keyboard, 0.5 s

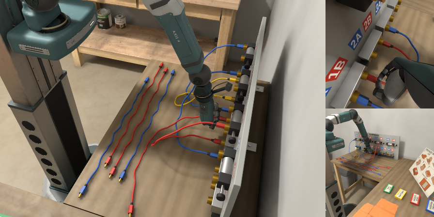R 213 815 755, 54 72 43, -31 65 -69, 0, tips 17 35 107, 19 52 108, 6 45 62. Base. Camera 874, 0 71 71, 100 0 0

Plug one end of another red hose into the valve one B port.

> a11 r18 s11 e1 z14 thumb -3 -31 16 index -6 36 17 middle 0 -2 10
